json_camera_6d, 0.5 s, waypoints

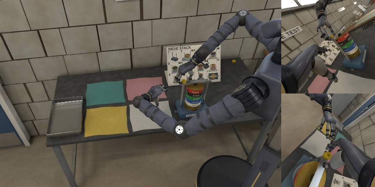R 275 -78 1576, 3 72 69, -98 15 -11, 45, tips 16 16 125, 24 77 125, 6 76 125, -10 40 66, -22 39 60. L 135 22 1568, 41 29 87, -52 85 -4, 96, tips 15 12 123, 21 -106 124, 4 -106 125, -13 -107 122, -28 -104 102. Base. Camera 1324, -3 -72 -69
{"right": {"position": [0.275, -0.078, 1.576], "rotation": [0.181, 0.677, -0.713, -0.983, 0.148, -0.109], "gripper": 0.045, "thumb": [0.016, 0.016, 0.125], "index": [0.024, 0.077, 0.125], "middle": [0.006, 0.076, 0.125], "ring": [-0.010, 0.040, 0.066], "little": [-0.022, 0.039, 0.060]}, "left": {"position": [0.135, 0.022, 1.568], "rotation": [0.749, 0.441, -0.495, -0.524, 0.851, -0.036], "gripper": 0.096, "thumb": [0.015, 0.012, 0.123], "index": [0.021, -0.106, 0.124], "middle": [0.004, -0.106, 0.125], "ring": [-0.013, -0.107, 0.122], "little": [-0.028, -0.104, 0.102]}, "base": [0.000, 0.000, 0.000]}

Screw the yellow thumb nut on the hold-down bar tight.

{"right": {"position": [0.274, -0.079, 1.577], "rotation": [0.666, 0.503, -0.551, -0.746, 0.477, -0.465], "gripper": 0.045, "thumb": [0.015, 0.016, 0.124], "index": [0.024, 0.077, 0.125], "middle": [0.006, 0.076, 0.125], "ring": [-0.010, 0.040, 0.066], "little": [-0.021, 0.039, 0.060]}, "left": {"position": [0.135, 0.023, 1.568], "rotation": [0.749, 0.441, -0.495, -0.525, 0.851, -0.035], "gripper": 0.096, "thumb": [0.015, 0.012, 0.123], "index": [0.021, -0.106, 0.124], "middle": [0.004, -0.106, 0.125], "ring": [-0.013, -0.107, 0.122], "little": [-0.028, -0.104, 0.102]}, "base": [0.000, 0.000, 0.000]}
